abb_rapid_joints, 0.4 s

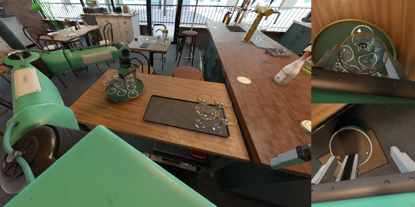R joints 113 60 -80 140 -61 100 -97, 350 -223 281, 0 -1 -100, 0 -100 1, 110. L joints 112 77 -114 100 94 -85 -73, 550 519 131, 1 -1 -100, -100 8 -1, 89. Torso joints 621. Base. Camera 144 51 564, 56 36 -74, 53 -85 0
T_ROB_R: MoveAbsJ [112.6,60.4,-79.6,140.3,-60.6,99.7,-96.5], vmax, fine, tool0;
T_ROB_R: g_MoveTo 110.0;
T_ROB_L: MoveAbsJ [112.2,76.6,-113.7,99.8,94.3,-85.4,-72.7], vmax, fine, tool0;
T_ROB_L: g_MoveTo 88.5;
Set_torso [621.3];
Set_base [0.0,0.0,0.0];

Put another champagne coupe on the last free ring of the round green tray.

T_ROB_R: MoveAbsJ [112.7,60.4,-79.6,140.2,-60.4,99.8,-96.5], vmax, fine, tool0;
T_ROB_L: MoveAbsJ [113.8,76.1,-117.0,99.4,94.6,-83.7,-72.9], vmax, fine, tool0;
T_ROB_L: g_MoveTo 84.0;
Set_torso [620.2];
